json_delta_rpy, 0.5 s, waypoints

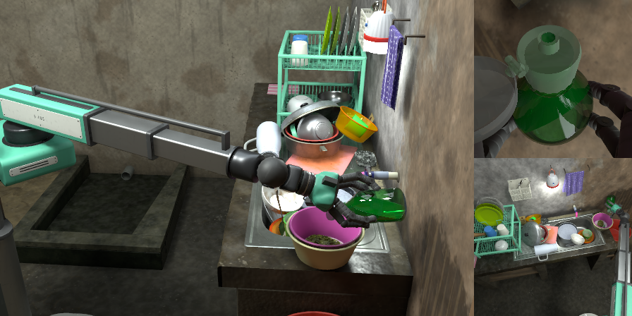R 500 -1012 209, 67 -66 -33, 72 48 50, 67, tips 19 -42 146, 18 40 147, -18 40 146, -18 -42 146. Camera -441 -1666 883, 57 69 -44, 77 -64 -1

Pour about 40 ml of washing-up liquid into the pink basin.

{"arm": {"position": {"x": -0.3, "y": 0.3, "z": 0.4}, "rotation": {"roll": -0.1, "pitch": -0.1, "yaw": 0.0}, "grip": 0.41, "thumb": {"thumb_x": -0.4, "thumb_y": 25.5, "thumb_z": -4.7}, "index": {"index_x": 0.0, "index_y": -35.9, "index_z": -10.0}, "middle": {"middle_x": 0.0, "middle_y": -36.9, "middle_z": -10.9}, "ring": {"ring_x": 0.0, "ring_y": 39.3, "ring_z": -10.9}}}
